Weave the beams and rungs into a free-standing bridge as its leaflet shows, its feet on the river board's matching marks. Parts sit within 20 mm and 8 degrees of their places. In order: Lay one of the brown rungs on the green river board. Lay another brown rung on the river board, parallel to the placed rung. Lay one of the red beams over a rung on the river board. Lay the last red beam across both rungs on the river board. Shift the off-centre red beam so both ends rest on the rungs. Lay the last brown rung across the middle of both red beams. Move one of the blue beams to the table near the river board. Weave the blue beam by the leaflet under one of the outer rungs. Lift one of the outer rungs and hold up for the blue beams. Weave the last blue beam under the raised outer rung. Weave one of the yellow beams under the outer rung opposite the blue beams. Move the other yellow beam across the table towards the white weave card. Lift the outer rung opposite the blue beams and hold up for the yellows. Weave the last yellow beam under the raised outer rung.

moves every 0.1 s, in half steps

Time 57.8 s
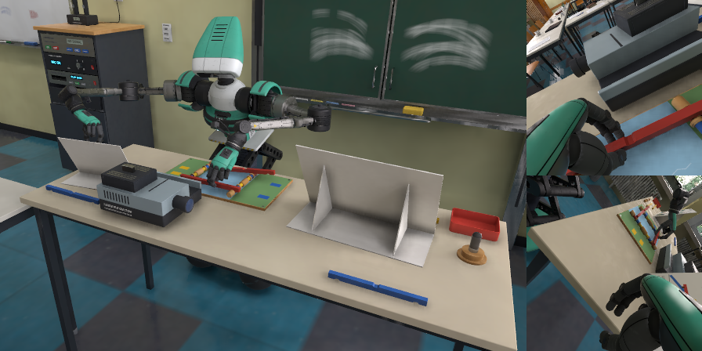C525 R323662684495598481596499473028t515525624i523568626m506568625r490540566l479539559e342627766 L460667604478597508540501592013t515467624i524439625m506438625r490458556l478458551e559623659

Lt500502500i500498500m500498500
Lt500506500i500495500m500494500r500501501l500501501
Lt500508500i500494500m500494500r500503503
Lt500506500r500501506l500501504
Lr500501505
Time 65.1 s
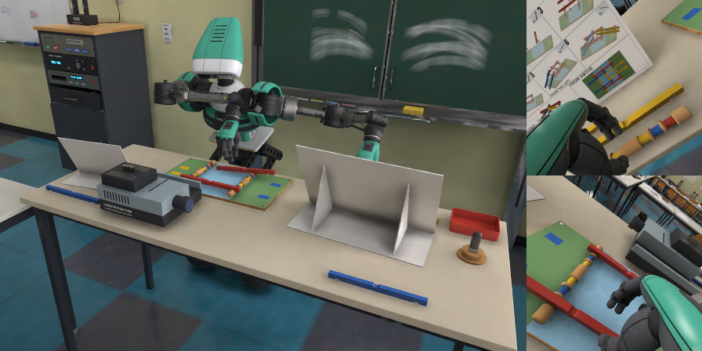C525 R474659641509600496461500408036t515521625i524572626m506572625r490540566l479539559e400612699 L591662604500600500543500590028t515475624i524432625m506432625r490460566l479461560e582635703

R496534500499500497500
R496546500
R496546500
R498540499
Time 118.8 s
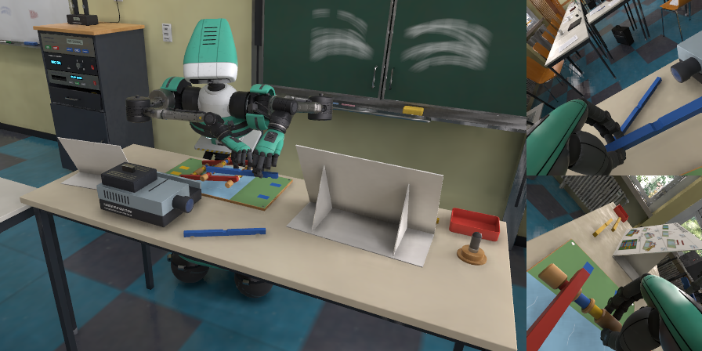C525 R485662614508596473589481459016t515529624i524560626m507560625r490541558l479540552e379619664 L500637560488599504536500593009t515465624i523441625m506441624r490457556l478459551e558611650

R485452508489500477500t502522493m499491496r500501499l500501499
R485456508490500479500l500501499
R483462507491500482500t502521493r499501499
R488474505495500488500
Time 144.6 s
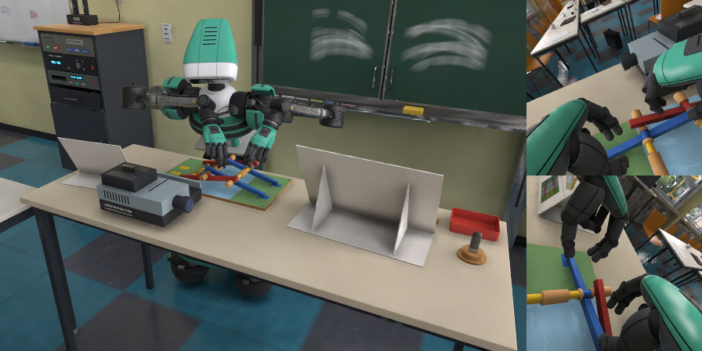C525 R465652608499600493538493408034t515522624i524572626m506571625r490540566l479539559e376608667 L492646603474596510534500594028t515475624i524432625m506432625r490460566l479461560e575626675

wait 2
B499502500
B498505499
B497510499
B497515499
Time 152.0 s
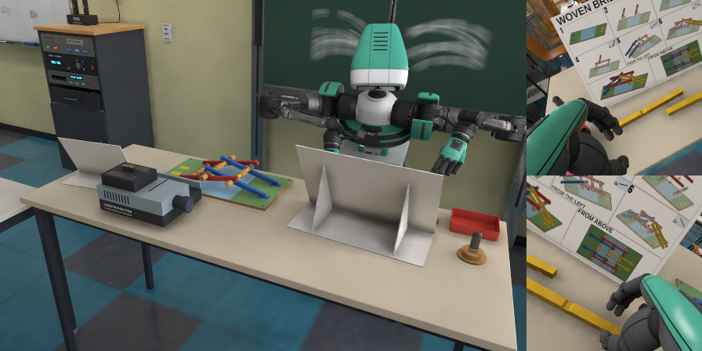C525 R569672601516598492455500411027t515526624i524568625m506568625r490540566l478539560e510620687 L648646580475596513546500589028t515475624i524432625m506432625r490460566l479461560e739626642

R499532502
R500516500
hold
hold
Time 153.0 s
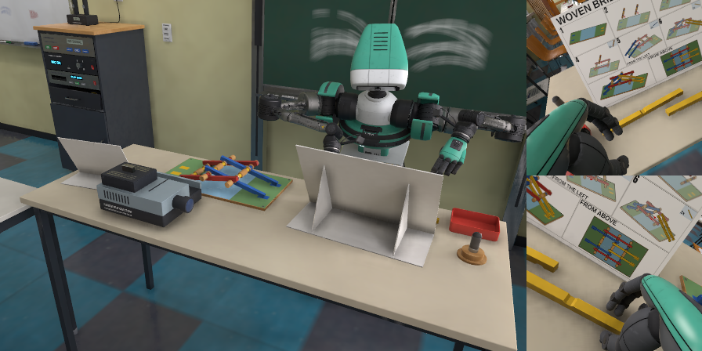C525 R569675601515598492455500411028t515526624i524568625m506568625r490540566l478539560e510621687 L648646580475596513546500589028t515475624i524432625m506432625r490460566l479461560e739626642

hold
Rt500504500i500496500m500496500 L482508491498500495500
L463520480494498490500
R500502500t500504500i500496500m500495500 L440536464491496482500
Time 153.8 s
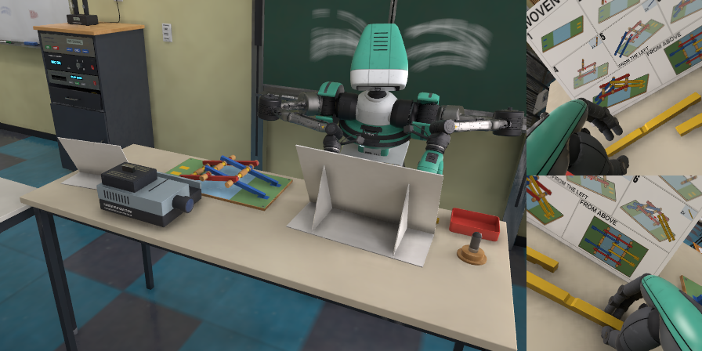C525 R569675601515598492455500411014t515532624i524560625m506560625r490540566l478539560e510621687 L630657569493600504542499591028t515475624i524432625m506432625r490460566l479461560e723612622

Rt500503500i500496500m500496500 L452528472491496487500
Rt500499500i500495500m500501500 L476514486495498493500
R501498503t500505499i500499500m500499500r500500499
R501482503t501513496i499496498m499496498r500500497l501501498 L500498500
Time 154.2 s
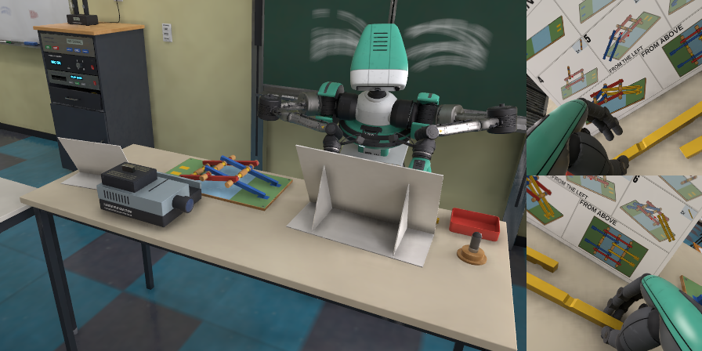C525 R569675601515598492455500411012t515532624i524558626m507559625r490540566l478539560e510621687 L623661565500600501541499591028t515475624i524432625m506432625r490460566l479461560e714609617

R500466500t502520493i498493496m499492496
R500456500i498491496m499491496r500500497l501500497
R500458500t502518494i498490497r500500497l500500498
R500472500i498490497r500500497l500500498
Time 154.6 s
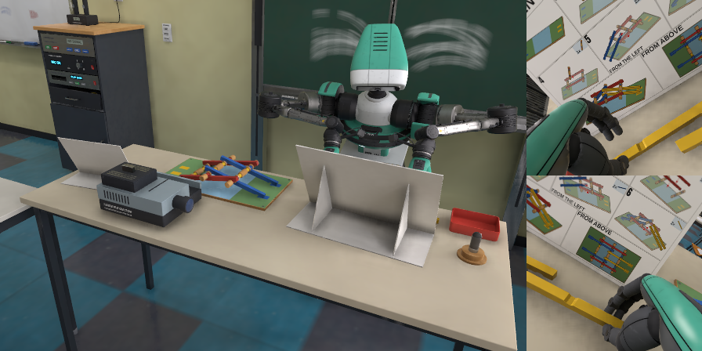C525 R569668601515598492455500411009t515535624i523559625m506558624r490540562l479540556e510619687 L623661565500600500541500591028t515475624i524432625m506432625r490460566l479461560e714609617

R500488500r500500497l500500498 L500500500
Rr500500497l501501498
hold
Rr500501498l500501498
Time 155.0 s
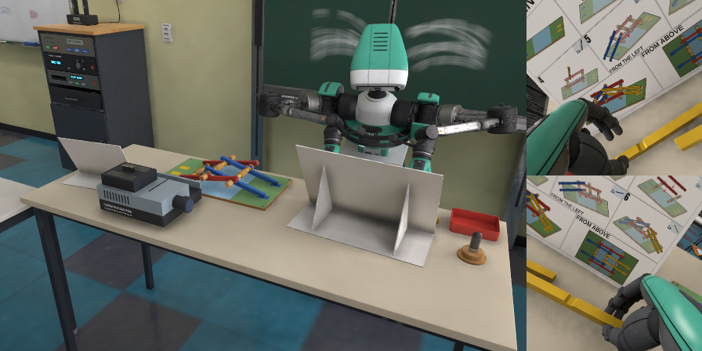C525 R569667601515598492455500411009t515535624i523559625m506558624r490540559l479541554e510618687 L623661565500600500541500591028t515475624i524432625m506432625r490460566l479461560e714609617

L500508500
L500526500
Rt501518494r499501498l500501498 L502542501
L502552501
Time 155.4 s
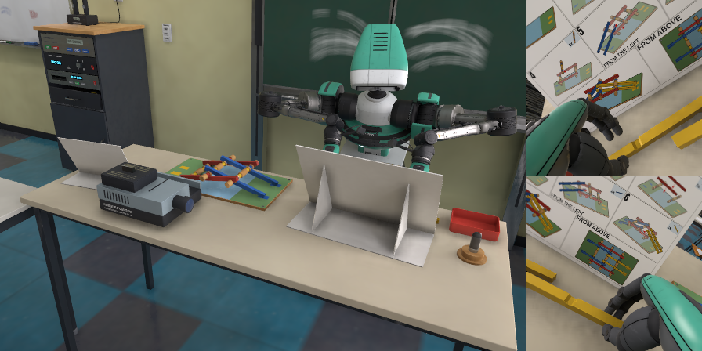C525 R569667601515598492455500411009t515535624i523559625m506558624r490541557l478542552e510618687 L623667565500600500541499591028t515475624i524432625m506432625r490460566l479461560e714610616

L502550501500498500500
Rr500502499 L500540500
L499524502
L500510500
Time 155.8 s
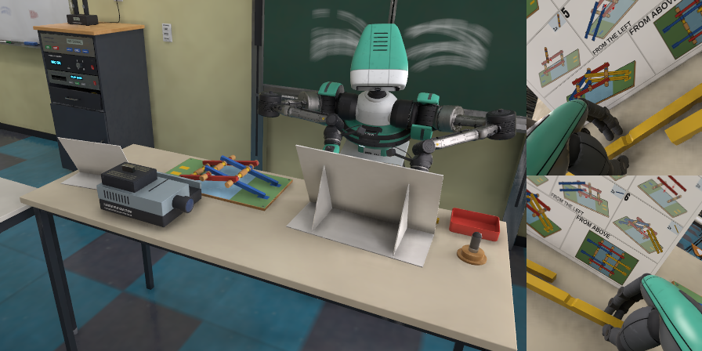C525 R569667601515598492455500411009t515535624i523559625m506558624r490543555l478542551e510618687 L623674564500600500540500592028t515475624i524432625m506432625r490460566l479461560e714613615

hold
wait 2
Lt500498500i500503500m500502500
Lt500496500i500505500m500504500
Lt500496500
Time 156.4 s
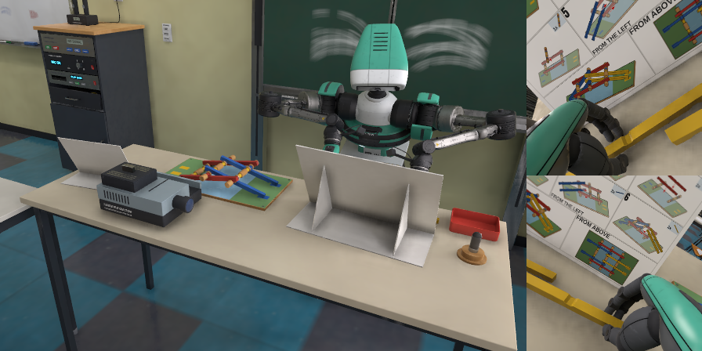C525 R569667601515598492455500411009t515535624i523559625m506558624r490543555l478542551e510618687 L623674564500600500540500592023t515472624i524435625m506435625r490460566l479461560e714613615

Lt500496500i500505500m500504500
Lt500496500i500505500m500504500
L499500502i500506500m500504500
Lt500497500i500506499m500504500
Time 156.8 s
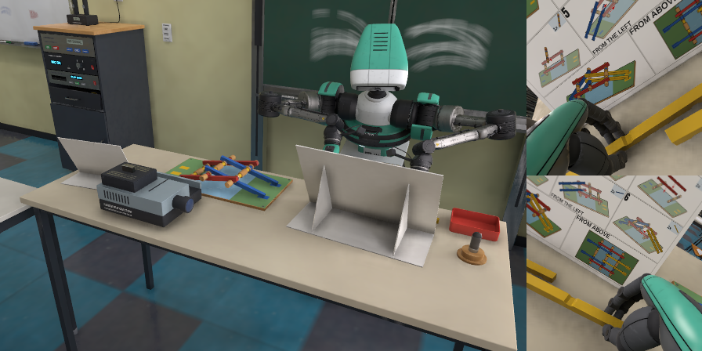C525 R569667601515598492455500411009t515535624i523559625m506558624r490543555l478542551e510618687 L623674564500600500540500592013t515468624i524441626m506439625r490460566l479461560e714613615

Lt500496500i500506499m500504500
Lt500501500i499500500m500504500
Lm500502500
Lt501492498i499504499m500502499r500500499l500500499
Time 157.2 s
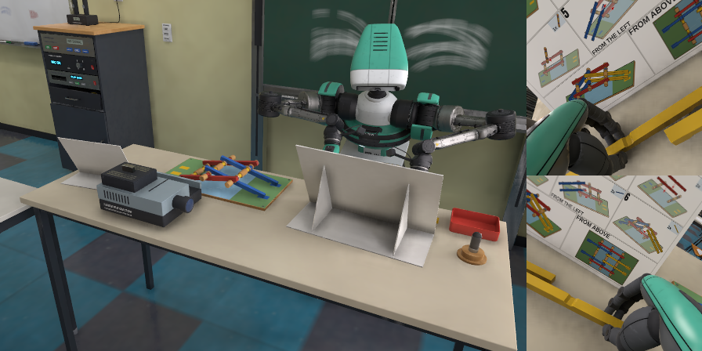C525 R569667601515598492455500411009t515535624i523559625m506558624r490543555l478542551e510618687 L623674565500600500540500592013t515470624i524442626m506442625r490460566l478461559e714613615

Lt501483495i499508497m500504497r500500497l501500497
Lt502478493i498510496m500507496
Lt502480493i498510496m500508496r500500497l501499497
Lr500500497
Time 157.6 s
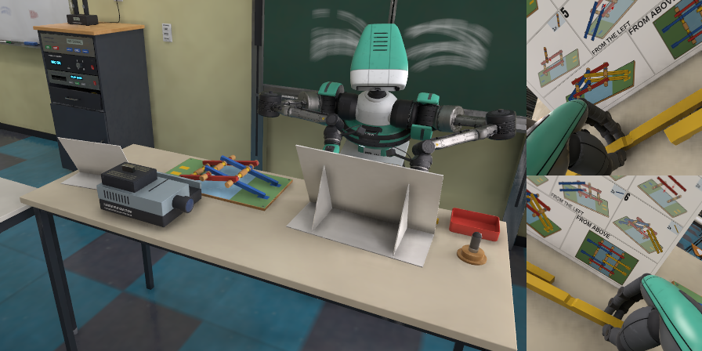C525 R569667601515598492455500411009t515535624i523559625m506558624r490543555l478542551e510618687 L623674565500600500540500592009t515466624i524443625m507442625r490460562l479460556e714613615

Rt500517494i499489496m500492497 Lm499509496l500500498
Lr500500497l500500498
hold
Lr500499497l500499498
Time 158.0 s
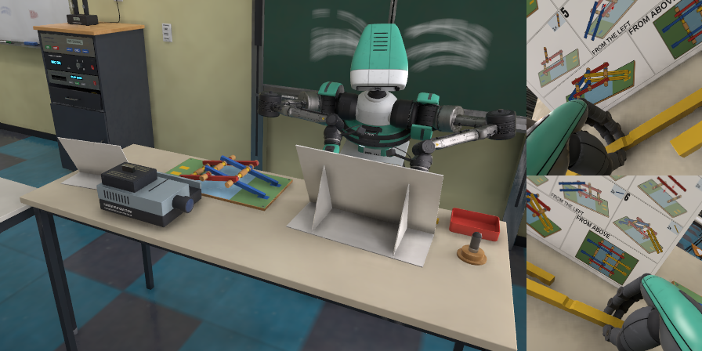C525 R569667601515598492455500411009t514535624i524558625m506559625r490543555l478542551e510618687 L623674565500600500540500592009t515466624i524443625m506442625r490459559l479460553e714613615

hold
L500496500
L500476500r500499498l500499498
L497454496500502500500e501484503
L485434486497514501500e488476501
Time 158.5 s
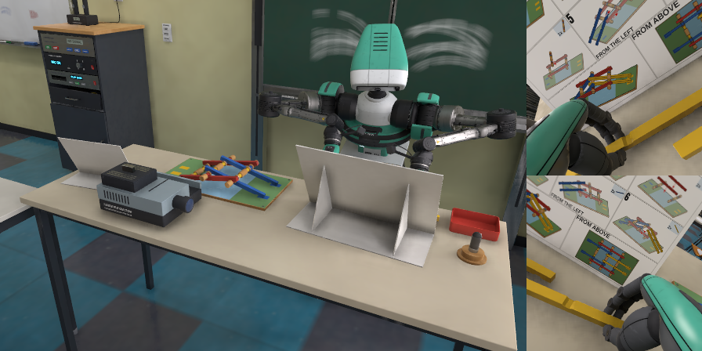C525 R569667601515598492455500411009t514535624i524558625m506559625r490543555l478542551e510618687 L623670564500600501540499592009t515466624i524443625m506442625r490458556l478458551e714612616

L469428473499526502500r499499499e482472496
Rt502518494 L462436468500536500500
L460440469500540500500
L466446479500542500500
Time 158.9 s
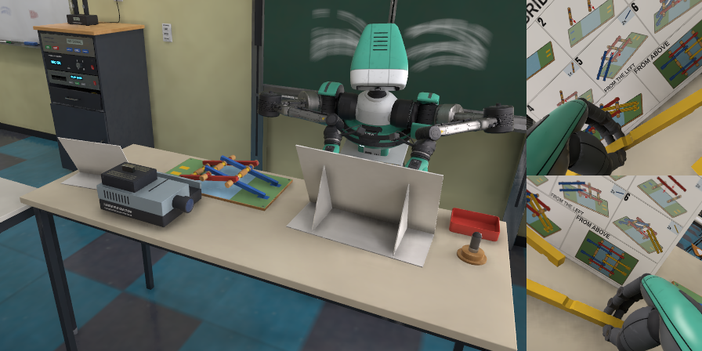C525 R569667601515598492455500411009t514534624i524558625m506559625r490543555l478542551e510618687 L616657559500600500559499580009t515466624i524443625m506442625r490458555l478458551e709607614

L469446487499542502500
L475448497499540502500
R500496500 L479448503500540500500
R500480500 L482448509498540499500
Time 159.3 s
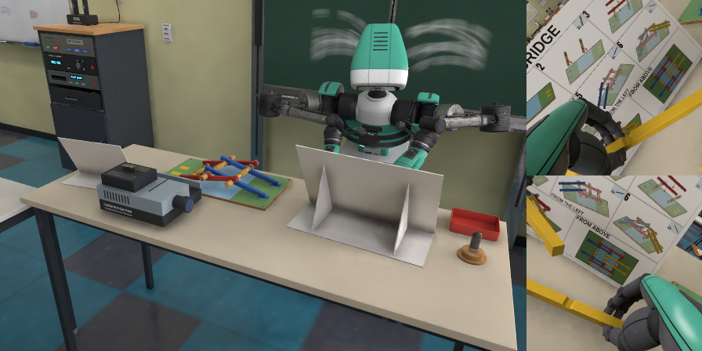C525 R569667601515598492455500411009t514534624i524558625m506559625r490543555l478542551e510618687 L611647558500600500580500560009t515466624i524443625m506442625r490458555l478458551e705606612

R501458503 L483448512500542500500
R501434503e503468504 L484448514500542500500
R501418503e505462503 L486446515500540500500e478488496
R502410501e506462501 L489446522500540500500e480488495
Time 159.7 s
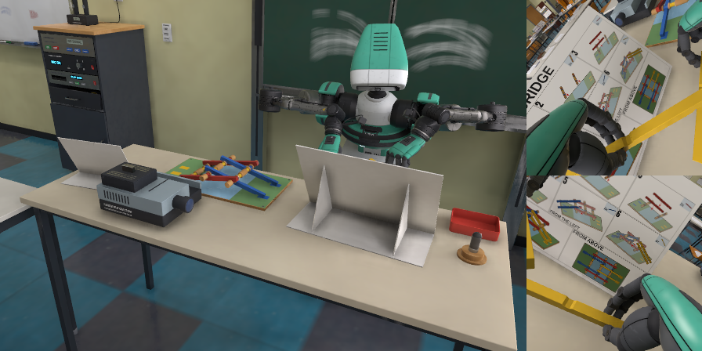C525 R569655601515598492455500411009t514534624i524558625m506559625r490543555l478542551e511613688 L607636560500600500594500535009t515466624i524443625m506442625r490458555l478458551e700605610

R502412501e509466500 L491446527500540500500e479486498
R500426500t503518494e508474497 L495448533500542500500
R500446500e504482500 L498448541500542500500
R499470502e504486500 L504448551500540500500
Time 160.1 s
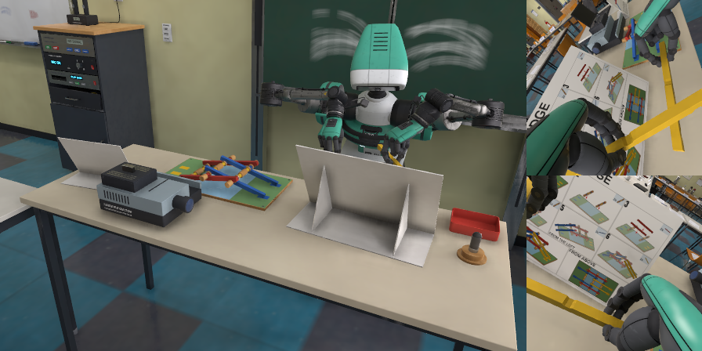C525 R569640601515599492455500411009t515534624i524558625m506559625r490543555l478542551e512608687 L606626567500600499600500507009t515466624i524443625m506442625r490458555l478458551e697602610

L507450557502538501500
L510458552502532501500
L508470538500522500500
L505484521501512498500
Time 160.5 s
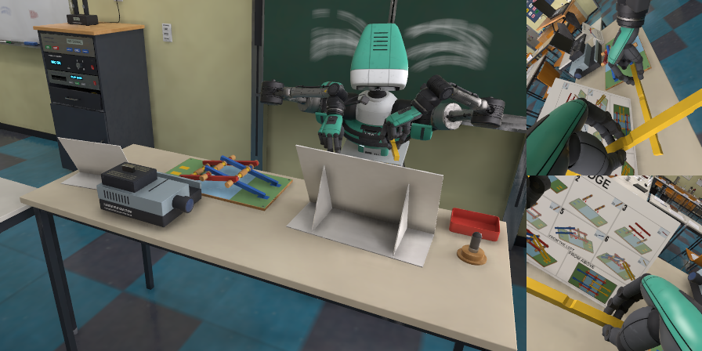C525 R569639601515599492455500411009t515534624i524558625m506559625r490543555l478542551e512607688 L608617576500600499599500485009t515466624i524443625m506442625r490458555l478458551e697601611

hold
hold
hold
hold
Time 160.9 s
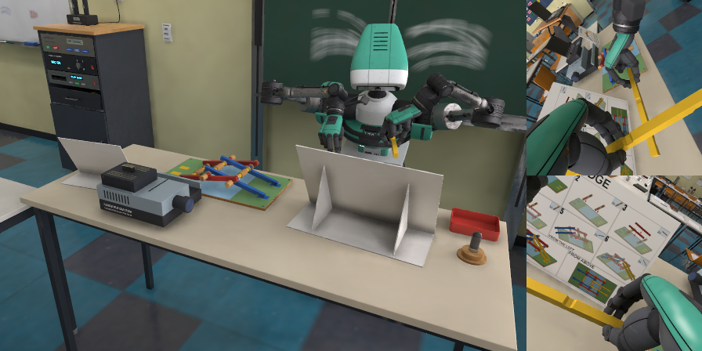C525 R569639601515599492455500411009t515534624i524558625m506559625r490543555l478542551e512607687 L608617577500600500598500483009t515466624i524443625m506442625r490458555l478458551e697601611

hold
B500497500
B501492500
B502485500
B504479500
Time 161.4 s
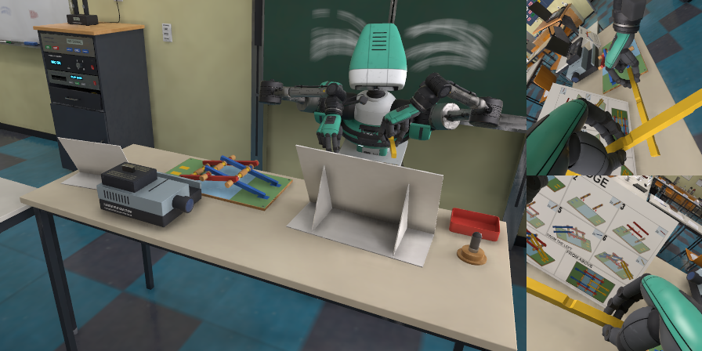C525 R566639602515599492455500411009t515534624i524558625m506559625r490543555l478542551e510607688 L606617578500600500598500483009t515466624i524443625m506442625r490458555l478458551e694601611

B505472500
B506466500
B506460500
L498498504 B507454500
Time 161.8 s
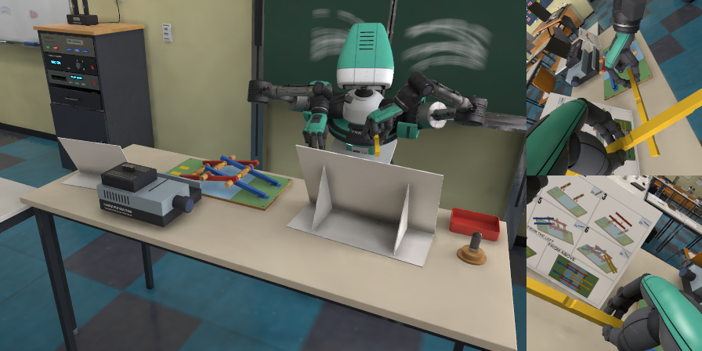C525 R553639606515599492455500411009t515534624i524558625m506559625r490543555l478542551e497607692 L593617582500600500598500483009t515466624i524443625m506442625r490458555l478458551e681601615

B508449500
B509444500
B509440500
B510435500
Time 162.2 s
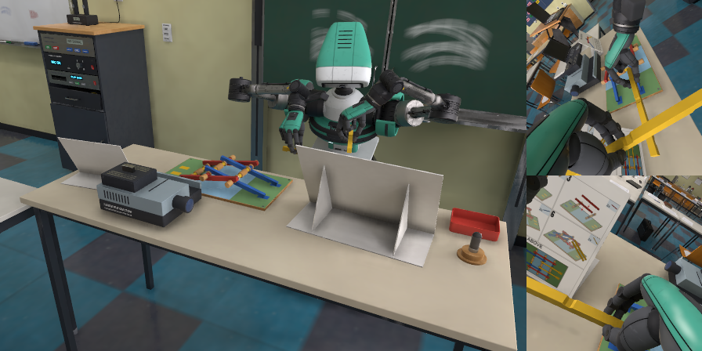C525 R532639612515599492455500411009t515534624i524558625m506559625r490543555l478542551e476607698 L572617588500600500598500483009t515466624i524443625m506442625r490458555l478458551e660601621

B511432500
B511428500
L497500501 B511426500
B512424500
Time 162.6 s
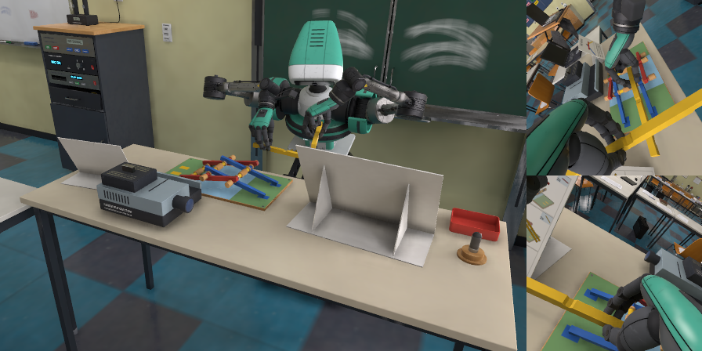C525 R504639620515599492455500411009t515534624i524558625m506559625r490543555l478542551e448607706 L544617596500600500598500483009t515466624i524443625m506442625r490458555l478458551e633601629

B513423500
B513421500
B512421500
B512421500
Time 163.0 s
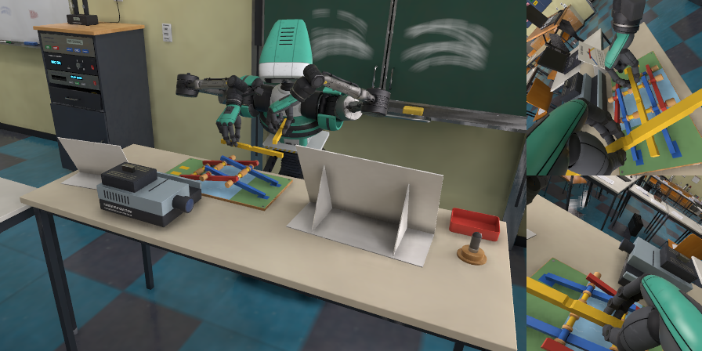C525 R474639628515599492455500411009t515534624i524558625m506559625r490543555l478542551e418607715 L513617605500600500598500483009t515466624i524443625m506442625r490458555l478458551e602601638

Rt504518493i497489495 B512422500
B512423500
B512425500
B512427500
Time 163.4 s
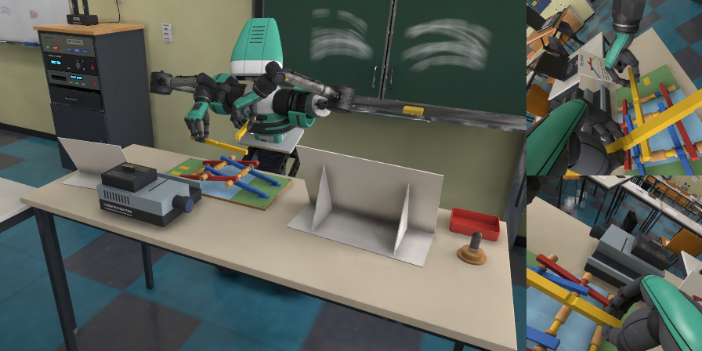C525 R444639637515599492455500411009t516534624i522558625m506558625r490543555l478542551e388607723 L483617613500600500598500483009t515466624i524443625m506442625r490458555l478458551e572601646

B511430500
B510434500
Rt501518494i499489496 B510438500
B509442500
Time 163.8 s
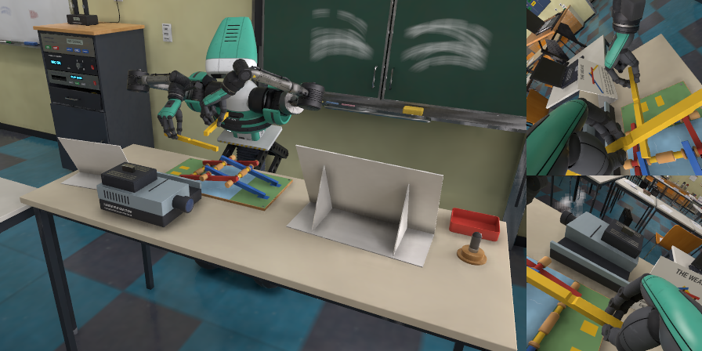C525 R417639645515598492455500411009t516534624i523558625m506558625r490543555l478542551e361607731 L457617621500600500598500483009t515466624i524443625m506442625r490458555l478458551e546601654

B508447500
B507452500
B507457500
B506463500
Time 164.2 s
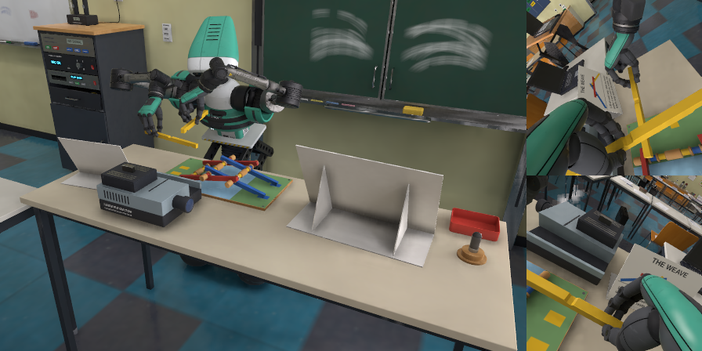C525 R398639651515598492455500411009t516534624i523558625m506558625r490543555l478542551e342607737 L437617627501600500598499483009t515466624i524443625m506442625r490458555l478458551e526601660

B505469500
B504476500
B503482500
B502489500
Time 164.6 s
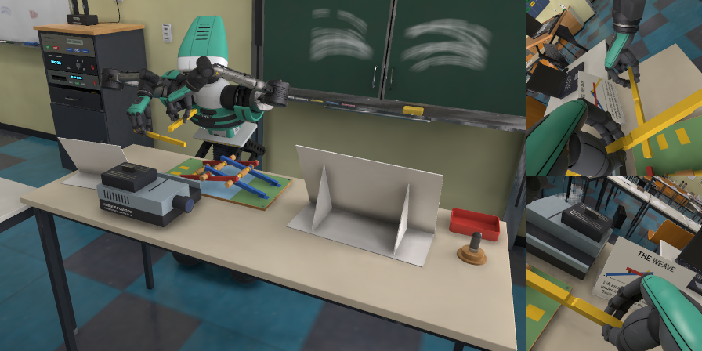C525 R388639653516598492455500411009t516534624i523558625m506558625r490543555l478542551e332607739 L427617630501600500598499483009t515466624i524443625m506442625r490458555l478458551e516601662

hold
hold
hold
hold
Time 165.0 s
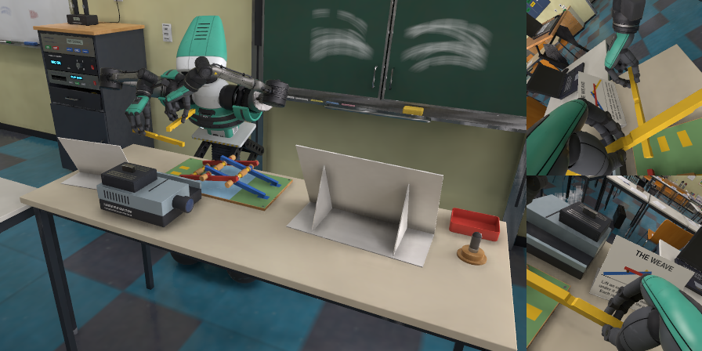C525 R387639654515599492455500411009t516534624i523558625m506558625r490543555l478542551e331607740 L427617630500600500598500483009t515466624i524443625m506442625r490458555l478458551e515601663

hold
hold
hold
hold
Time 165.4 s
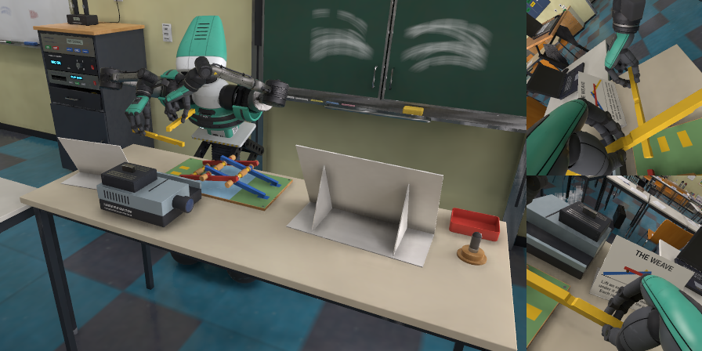C525 R387639654515599492455500411009t516534624i523558625m506558625r490543555l478542551e331607740 L426617630500600500598500483009t515466624i524443625m506442625r490458555l478458551e515601663

R491486509499498497500t500518494 L520496510500508500500
R478470518498496495500 L541492520502516501500
R460446532496494489500 L567490535504528500500
R451432540497492487500 L582490547506536501500
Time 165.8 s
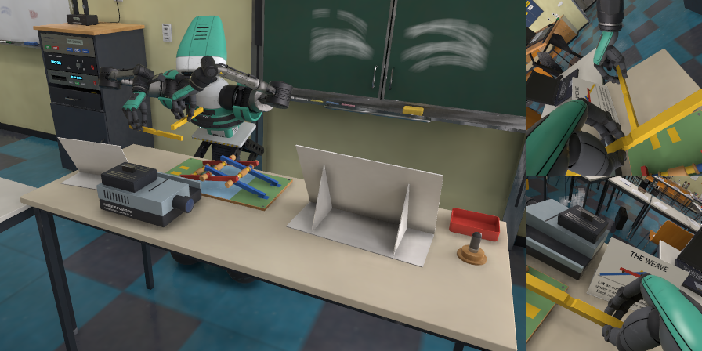C525 R383634656519598492457501410009t515534624i523558625m506558625r490543555l478542551e328607745 L434616633500600501596500473009t515466624i524443625m506442625r490458555l478458551e520603664

R444424546496492485500 L589500555510538503500
R441422547496492485500 L585514562515538505500e558528522
R441420547496490485500 L568538569519534507500e559536525
R444420546498490486500 L550560576520530510500e557540528
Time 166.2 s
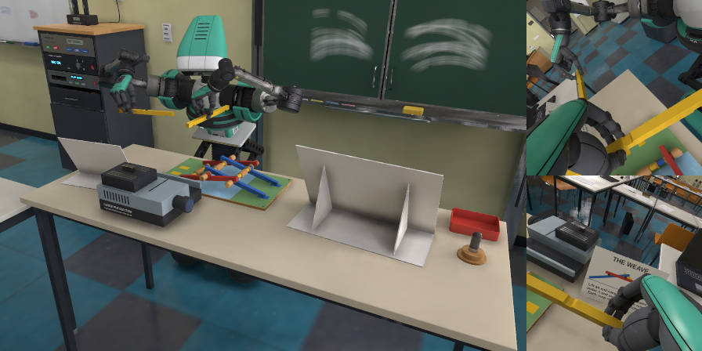C525 R372618666529595490462502407009t514534624i523557625m506558625r490543555l478542551e323608758 L450618645497600509586507450009t515466624i524443625m506442625r490458555l478458551e532608668

R447420548496492485500 L525582575515526510500
R456420548496496485500e494494544 L506592570508522511500
R489438541495504487500e497490532 L484598564500518509500
R528458529494512490500e503484513 L469596558496516509500
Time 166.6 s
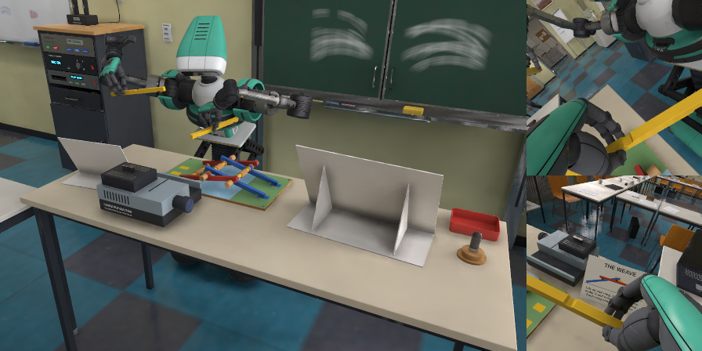C525 R364603674539591488465503406009t514534624i523557625m506558625r490543555l478542551e322607766 L452636659493599515577515437009t515466624i524443625m506442625r490458555l478458551e541616673

R565476508492514498500e508478488 L446588551495520506500
R584482492492512503500 L425576543493524505500
R576490486497506505500 L406564536492528503500
R555494489503502504500 L396552531493530501500
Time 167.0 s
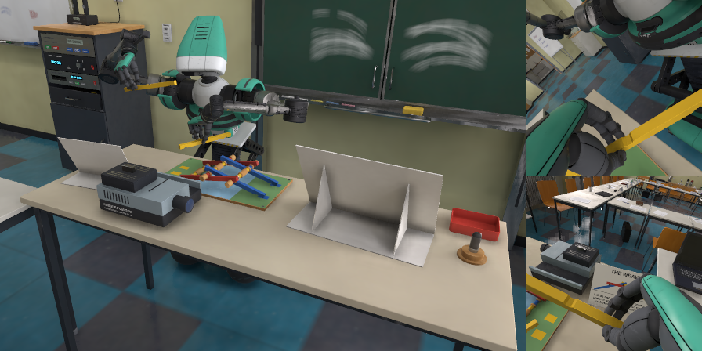C525 R378600674537591481458499409009t514534624i523557625m506558625r490543555l478542551e324602762 L438652668492599512565514425009t515466624i524443625m506442625r490458555l478458551e534619668

R528498494 L387540526494530499500e387494440
L384534523492532498500e372492448
L383528520492532498500e362494459
L383526520492532498500e358498472
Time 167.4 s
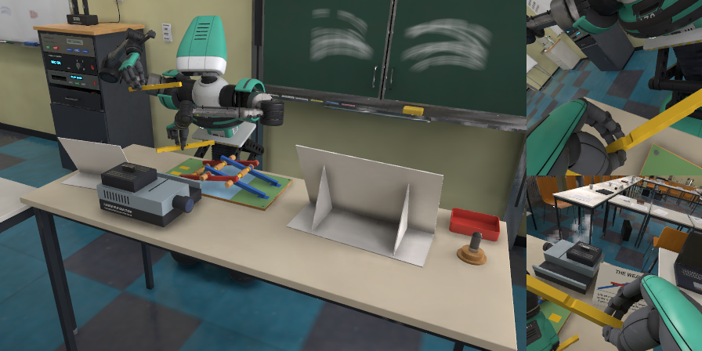C525 R382599673537591482457500409009t514534624i523557625m506558625r490543555l478542551e325600759 L416659673496599509547510412009t515466624i524443625m506442625r490458555l478458551e509618657

L382526518492532498500e349500486
L380520517492532498500e348502501
L380518517492532498500e346502518
L386516515492530498500e350502533
